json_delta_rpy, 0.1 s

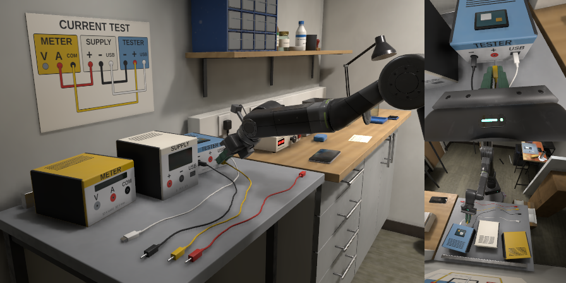R 684 -387 50, 64 -38 -67, -51 -86 0, 11. Camera 477 668 369, 21 -95 -24, -98 -22 -2

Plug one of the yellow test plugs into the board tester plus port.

{"arm": {"position": {"x": 1.7, "y": -1.2, "z": -0.5}, "rotation": {"roll": 0.0, "pitch": 0.2, "yaw": 0.0}, "grip": 0.00}}
